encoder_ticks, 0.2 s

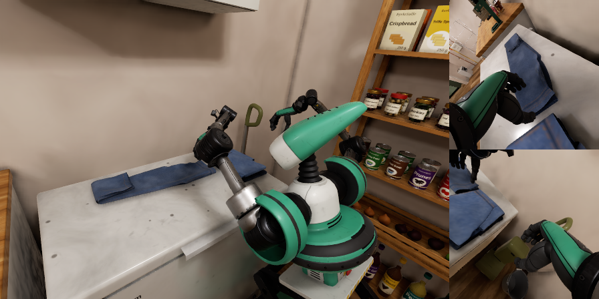R joints 132 78 -63 115 -83 93 -154, 482 -290 1041, 6 1 -100, 97 25 6, 46, tips 14 16 124, 21 77 126, 4 78 126, -12 78 122, -27 80 109. L joints 143 4 -111 62 99 -115 129, 616 67 936, 0 -1 -100, -12 -99 1, 64, tips 15 -8 124, 21 -86 125, 4 -87 125, -13 -87 122, -27 -89 109. Torso joints 81. Base. Camera -138 620 1420, 67 -60 -44, -64 -77 8
3549,2933,1329,3360,1103,3110,293,46,14,16,124,21,77,126,4,78,126,-12,78,122,-27,80,109,3675,2091,783,2755,3170,739,3516,64,15,-8,124,21,-86,125,4,-87,125,-13,-87,122,-27,-89,109,81,0,0,2048

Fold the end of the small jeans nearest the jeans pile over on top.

3549,2933,1329,3360,1104,3110,292,46,15,16,124,21,77,126,4,77,126,-12,77,122,-27,80,109,3675,2090,783,2754,3170,739,3515,62,15,-8,124,21,-84,125,4,-86,125,-13,-87,122,-28,-88,109,81,0,0,2048
